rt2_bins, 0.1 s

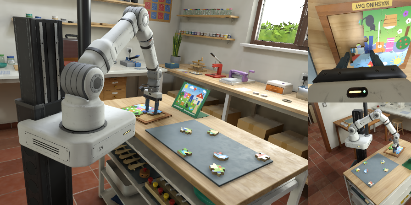R 29 585 30, 0 0 -100, -96 29 0, 61. Base. Camera 617 -569 507, -42 85 -31, 88 47 8

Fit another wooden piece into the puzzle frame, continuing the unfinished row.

0 128 128 133 128 128 128 113 128 128 128
